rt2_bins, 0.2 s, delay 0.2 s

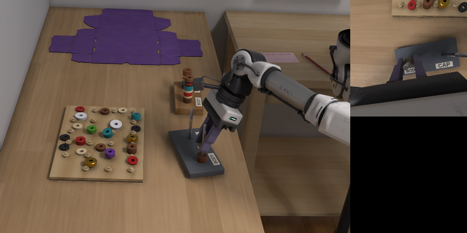R 600 163 73, 38 17 -91, 42 -91 0, 25. Base. Camera 570 1344 866, 7 -85 -52, -99 -12 6

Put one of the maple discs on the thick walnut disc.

0 128 128 127 126 128 128 174 128 128 128
